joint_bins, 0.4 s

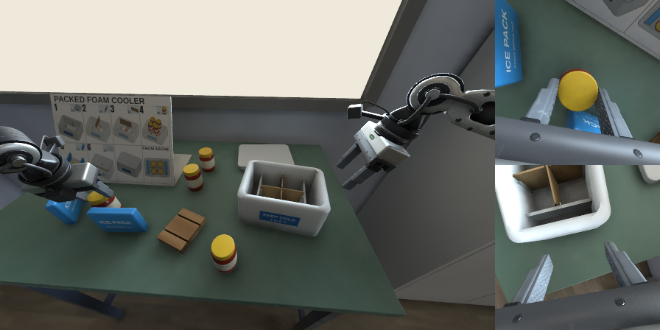R joints 89 59 -81 102 -76 83 -39, 451 -216 152, 5 34 -94, 99 -14 0, 68. L joints 68 94 -74 119 -105 70 45, 384 436 88, 32 10 -94, 29 -96 0, 47. Torso joints 373. Base. Camera 125 7 436, 77 6 -64, 8 -100 0

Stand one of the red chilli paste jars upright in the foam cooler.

127 128 128 128 127 127 128 157 145 108 153 136 142 172 136 86 130 128 128 128
